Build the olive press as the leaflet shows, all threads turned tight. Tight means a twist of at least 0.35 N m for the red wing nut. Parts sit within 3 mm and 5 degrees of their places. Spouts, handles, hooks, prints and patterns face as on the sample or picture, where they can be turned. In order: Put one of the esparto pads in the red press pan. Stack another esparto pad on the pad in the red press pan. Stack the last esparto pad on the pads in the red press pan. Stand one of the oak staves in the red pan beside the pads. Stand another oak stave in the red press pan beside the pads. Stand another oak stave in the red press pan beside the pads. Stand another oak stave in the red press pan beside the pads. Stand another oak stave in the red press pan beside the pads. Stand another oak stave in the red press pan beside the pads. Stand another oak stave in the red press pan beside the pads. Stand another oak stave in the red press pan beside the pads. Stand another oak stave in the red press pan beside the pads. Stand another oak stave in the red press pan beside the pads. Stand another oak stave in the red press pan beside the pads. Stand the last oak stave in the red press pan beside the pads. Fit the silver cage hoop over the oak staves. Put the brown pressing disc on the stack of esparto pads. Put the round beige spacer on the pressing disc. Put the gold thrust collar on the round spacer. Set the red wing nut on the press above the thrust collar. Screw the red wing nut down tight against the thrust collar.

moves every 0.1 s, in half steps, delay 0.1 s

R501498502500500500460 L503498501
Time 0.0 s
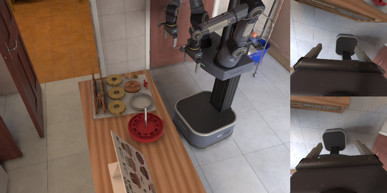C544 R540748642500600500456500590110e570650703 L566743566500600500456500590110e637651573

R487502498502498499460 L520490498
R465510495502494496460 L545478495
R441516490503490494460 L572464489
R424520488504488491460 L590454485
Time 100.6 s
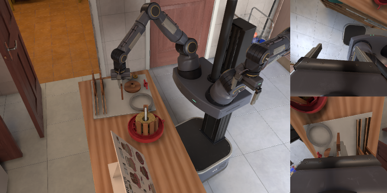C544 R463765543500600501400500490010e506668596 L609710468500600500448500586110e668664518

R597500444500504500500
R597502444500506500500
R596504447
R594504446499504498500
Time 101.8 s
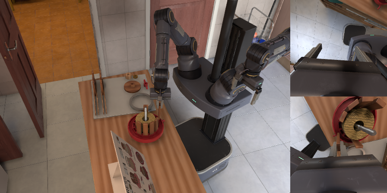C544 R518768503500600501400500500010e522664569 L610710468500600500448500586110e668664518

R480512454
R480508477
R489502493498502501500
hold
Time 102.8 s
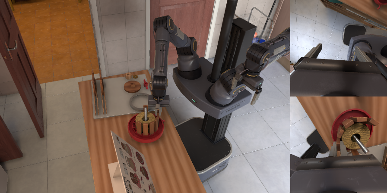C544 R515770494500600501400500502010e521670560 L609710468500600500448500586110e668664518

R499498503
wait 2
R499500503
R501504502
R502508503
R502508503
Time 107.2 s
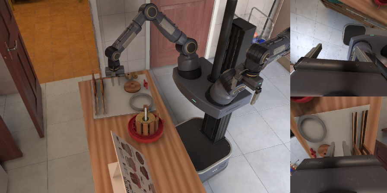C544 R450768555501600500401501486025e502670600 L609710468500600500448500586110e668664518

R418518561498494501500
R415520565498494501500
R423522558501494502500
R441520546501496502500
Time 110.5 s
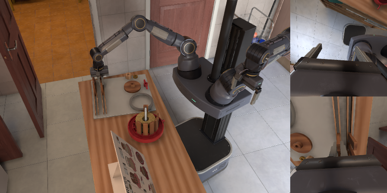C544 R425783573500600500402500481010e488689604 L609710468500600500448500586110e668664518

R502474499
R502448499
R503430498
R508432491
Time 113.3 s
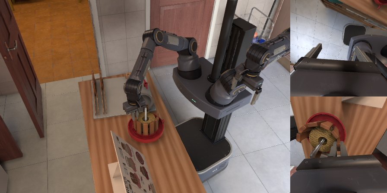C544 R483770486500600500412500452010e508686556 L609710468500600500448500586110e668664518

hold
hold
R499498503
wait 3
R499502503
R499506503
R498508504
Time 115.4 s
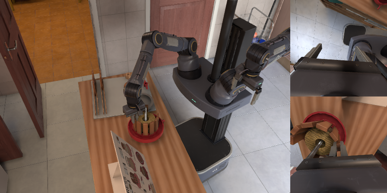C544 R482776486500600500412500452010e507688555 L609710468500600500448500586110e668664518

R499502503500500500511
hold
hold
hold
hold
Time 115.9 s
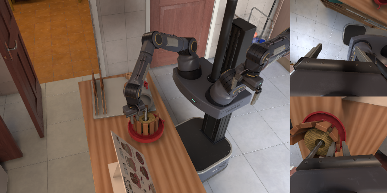C544 R482777486501600500412501452021e507689555 L609710468500600500448500586110e668664518

hold
R495488515
R483472538
R464462562498500501504
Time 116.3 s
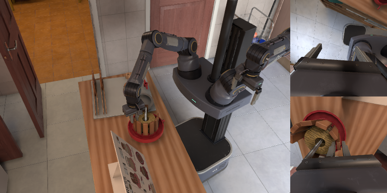C544 R481775488500600500412500452021e507688556 L609710467500600500448500586110e668664518

R449464580498502501500
R437476587500506500500
R432490586502508499500
R428500588500510500500
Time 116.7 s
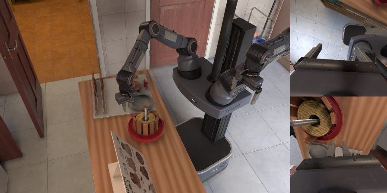C544 R470769505500600500411500455024e503681568 L609710468500600500448500586110e668664518

R428504588500510500500
R428504588500510500500
R429504585500508500500
R427504586500508500500
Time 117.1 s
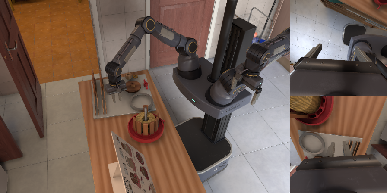C544 R454770523500600500408500461025e498680580 L609710468500600500448500586110e668664518

R425504587501510502500
R427502586501510502500
R427502586500510500500
R425504587500510500500
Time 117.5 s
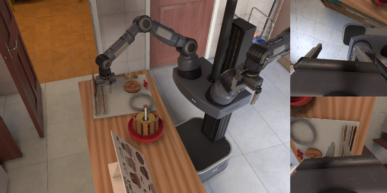C544 R438771542500600500405500468025e494683588 L609710468500600500448500586110e668664518

R427504586500510500500
R426506589500510500500
R427508586500510500500
R435510576501510502500
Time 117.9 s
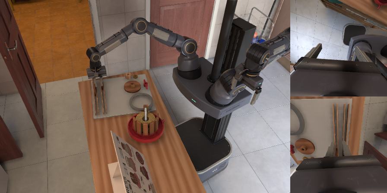C544 R422773560501600500403501475025e489689595 L609710468500600500448500586110e668664518

R450514561501508502500
R469510539
R487506517
hold
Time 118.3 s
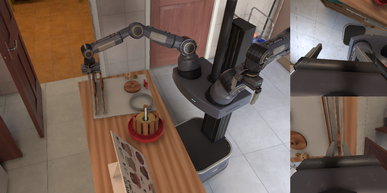C544 R413775571500600500402500479025e484698598 L609710468500600500448500586110e668664518

hold
hold
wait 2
R503498498
hold
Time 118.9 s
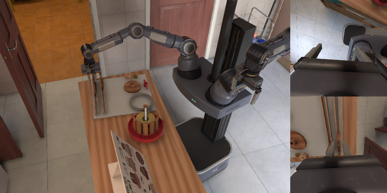C544 R413775571500600500402500479025e484699598 L609710468500600500448500586110e668664518

hold
hold
R503514501500502500500
R502528499500504500500
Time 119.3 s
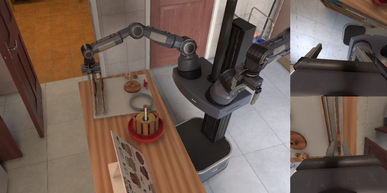C544 R413775571500600500402500479025e484699598 L609710468500600500448500586110e668664518

R502534499
R500528500
R503520501500502500500
R501508502
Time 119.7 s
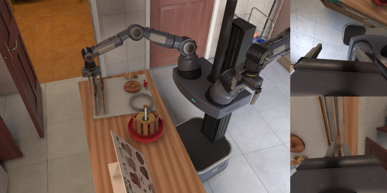C544 R413782571500600500402500481025e483701597 L609710468500600500448500586110e668664518

R501500502
hold
R503498501498500501475
hold
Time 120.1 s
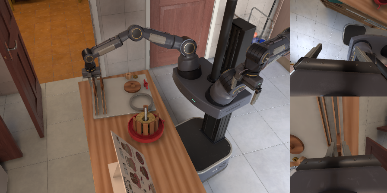C544 R413783571500600500402500481025e483702597 L609710468500600500448500586110e668664518

R503498501500500500500
hold
hold
hold
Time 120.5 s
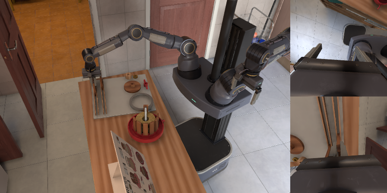C544 R413783571500600500402500481010e483702598 L609710468500600500448500586110e668664518

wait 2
R501474502
R501448502
R503430498
R511434491
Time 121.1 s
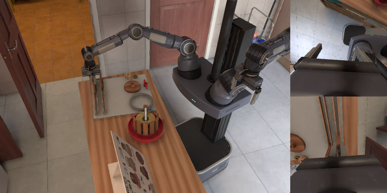C544 R413778571500600500402500481010e484699598 L609710468500600500448500586110e668664518

R531454466500502500500
R553480440500504500500
R567492424500506500500
R571494422500506500500e522462483
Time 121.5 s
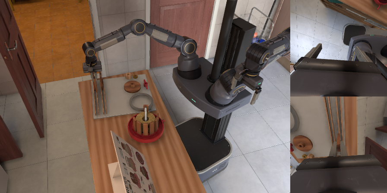C544 R419769564500600500401500483010e488691596 L609710468500600500448500586110e668664518

R571496422500506500500
R569496423500506500500
R571496422500506500500
R572496421500506500500
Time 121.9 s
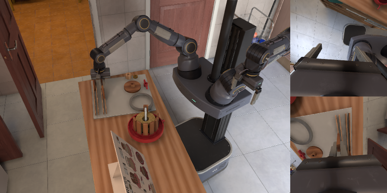C544 R433768547500600500401500488010e493684591 L609710468500600500448500586110e668664518

R571498422499506498500
R570498421499506498500
R571498422500506500500
R569498423500506500500
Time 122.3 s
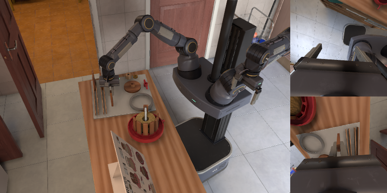C544 R448768529500600500400500492010e497680583 L609710468500600500448500586110e668664518

R569498423497506499500
R569498423497506499500
R571498422500506500500
R568500426500506500500
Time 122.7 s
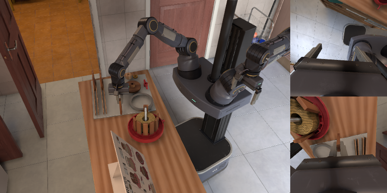C544 R463768513500600500400500497010e502678573 L609710468500600500448500586110e668664518

R560504440500506500500
R552506454
R543508466500502500500
R536508475497502499500
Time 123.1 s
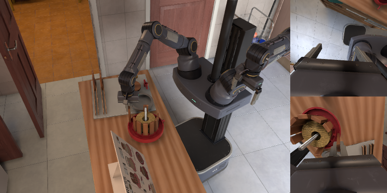C544 R476769499500600500400500501010e507679564 L609710468500600500448500586110e668664518

R523506487
R510502497500502500500
hold
R499498503500500500500
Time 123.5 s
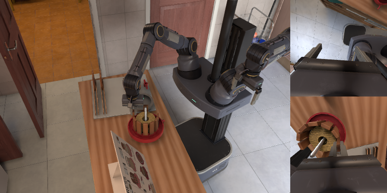C544 R481770495500600500400500502010e509680561 L609710468500600500448500586110e668664518

hold
hold
R501498502
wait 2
R500498504
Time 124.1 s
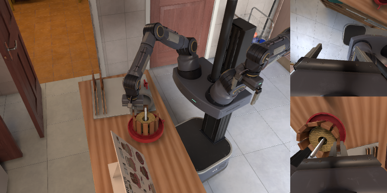C544 R481770495500600500400500502010e509680561 L609710468500600500448500586110e668664518

hold
hold
hold
R501500502
R500502500
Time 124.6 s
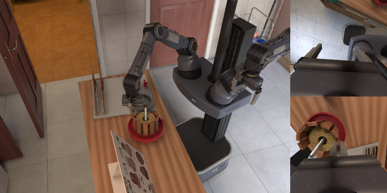C544 R481770495500600500400500502010e509680561 L609710468500600500448500586110e668664518

R500506500
R501506502
R501508502
R499508503
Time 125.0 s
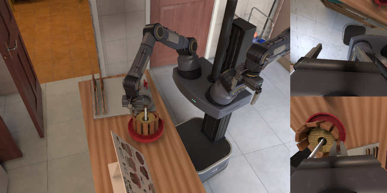C544 R481772495500600500400500502010e509680561 L609710468500600500448500586110e668664518

R499508503
R501508502
R501508502
R501508502
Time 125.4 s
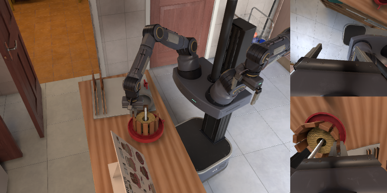C544 R480774495500600500400500502010e508681560 L609710468500600500448500586110e668664518

R501508502
R501508502
R501508502
hold
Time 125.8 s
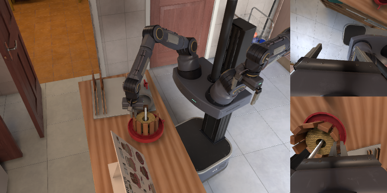C544 R480776495500600500400500502010e508682560 L609710468500600500448500586110e668664518

hold
hold
R501498502500500500511
hold
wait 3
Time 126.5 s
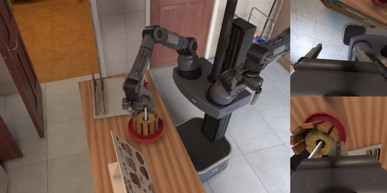C544 R480776495500600500400500502019e508683559 L609710468500600500448500586110e668664518

hold
R501490518
R501474546
R493466571500500500504
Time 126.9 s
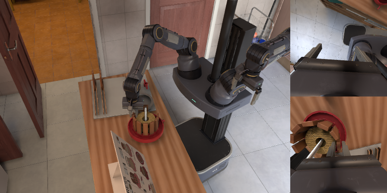C544 R481775497500600500400500502021e508682560 L609710467500600500448500586110e668664518

R478466591500498500500
R462478598500496500500
R445492596500494500500
R437502594500492500500
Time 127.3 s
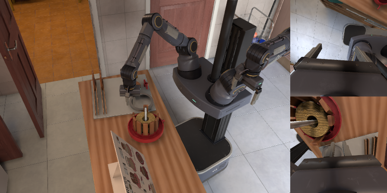C544 R475769515500600500400500500025e507673574 L609710468500600500448500586110e668664518

R432504594500492500500
R433502592500492500500
R432504594502494499500
R432504594500494500500
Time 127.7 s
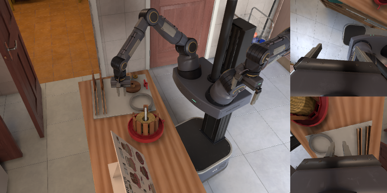C544 R460770535500600499400500494025e503672587 L609710468500600500448500586110e668664518

R434504593500492500500
R434502593501492502500
R433502592501494502500
R434504593500494500500
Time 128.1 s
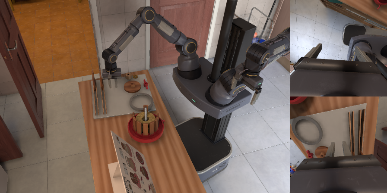C544 R446771555500600500401500489025e499674598 L609710468500600500448500586110e668664518

R434504593500492500500
R433504592501492502500
R435508591501492502500
R441512582500494500500
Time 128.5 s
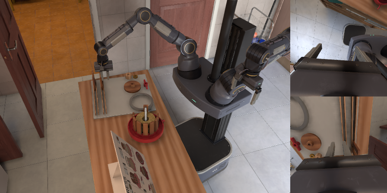C544 R431773575500600500401500483025e495679606 L609710468500600500448500586110e668664518

R453514566500496500500
R471510542
R489504518501498502500
hold
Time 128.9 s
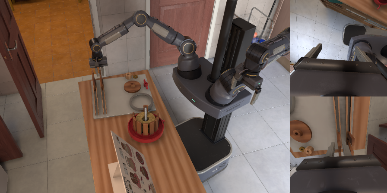C544 R422775587501600500402501481025e491686611 L609710468500600500448500586110e668664518

hold
hold
hold
R502514499
R502528499498502501500
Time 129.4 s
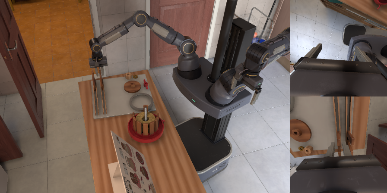C544 R422775587500600500402500480025e491686611 L609710468500600500448500586110e668664518

R503534501
R503530501500502500500
R503518501
R503508501
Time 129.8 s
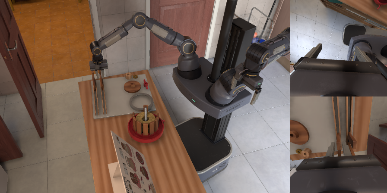C544 R422782587500600500402500481025e489689611 L609710468500600500448500586110e668664518

hold
hold
R500498500
R500498500500500500475
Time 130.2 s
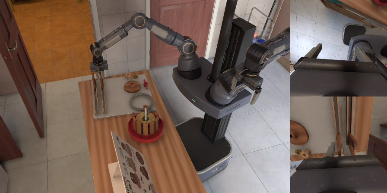C544 R422783587500600500402500481025e489689611 L609710468500600500448500586110e668664518

hold
hold
hold
hold
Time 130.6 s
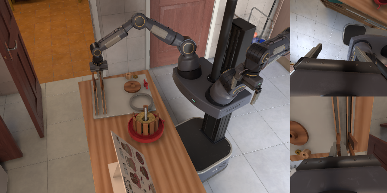C544 R422783587500600500402500481010e489690610 L609710468500600500448500586110e668664518

hold
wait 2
R503472501
R503444501
R504430495
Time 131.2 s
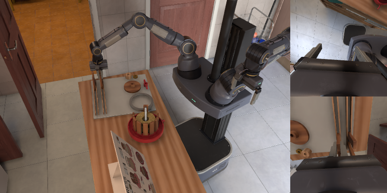C544 R422780587500600500402500481010e489689611 L609710468500600500448500586110e668664518

R511434487500502500500
R533456460500510500500
R555480431500518500500
R567494415500522500500
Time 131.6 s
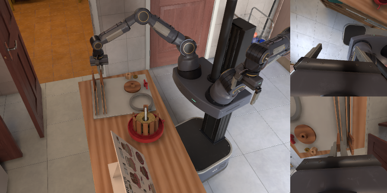C544 R427769581500600500401500486010e493682610 L609710468500600500448500586110e668664518

R569494412500524500500
R568496414500522500500
R570496413499522498500e519480468
R569496416499522498500
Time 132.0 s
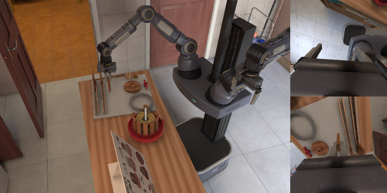C544 R441768562500600500400499503010e499674602 L609710468500600500448500586110e668664518

R568496414500522500500
R568496414500522500500
R568498414500522500500
R570498413499524498500
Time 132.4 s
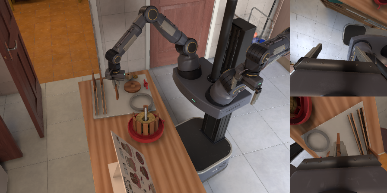C544 R455768543500600500402500520010e503671594 L609710468500600500448500586110e668664518

R567498415499522498500
R567500415498522501500
R565500416498522501500
R556502429500520500500
